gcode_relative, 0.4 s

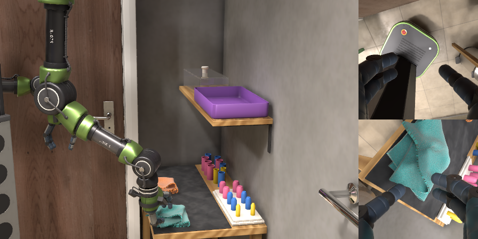R 290 -415 805, 70 14 -70, 69 14 71, 35, tips 0 -26 145, 12 25 146, -12 26 146. L 258 60 955, 0 0 -100, 45 -89 0, 56, tips 0 37 145, 12 -36 147, -12 -36 146. Base. Camera -812 -1319 1480, 77 59 -24, 61 -79 0

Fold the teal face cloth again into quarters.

T1 G91 G1 X17.7 Y-19.0 Z-4.6 A0.3 B-1.0 C7.2 S36.5
T1 M100 (thumb) 0.0 1.2 0.7
T1 M100 (index) 0.0 1.1 0.6
T2 G91 G1 X0.1 Y-0.3 Z0.0
